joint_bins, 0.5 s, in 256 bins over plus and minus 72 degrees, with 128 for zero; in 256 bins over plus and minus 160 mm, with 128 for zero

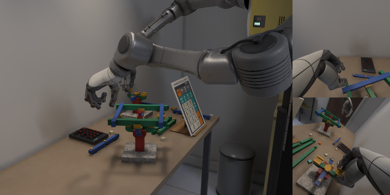R joints 17 87 -48 100 114 -30 -52, 485 -528 923, -1 -1 -100, 69 72 -1, 19, tips 15 31 134, 26 67 135, 7 66 135, -11 47 60. L joints 56 28 -66 94 40 -54 70, 674 -70 1007, -14 -36 -92, -96 29 4, 25, tips 15 -30 134, 26 -71 136, 7 -72 136, -11 -43 71. Torso joints 873. Base. Camera 797 794 1288, -28 -92 -29, -96 29 0

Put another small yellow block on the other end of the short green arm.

127 126 130 125 132 126 123 12 127 128 128 128 128 128 128 128 128 128 128 128 128 128 128 128 128 128 128 63 128 128 128 128 128 128 128 128 128 128 128 128 128 128 128 128
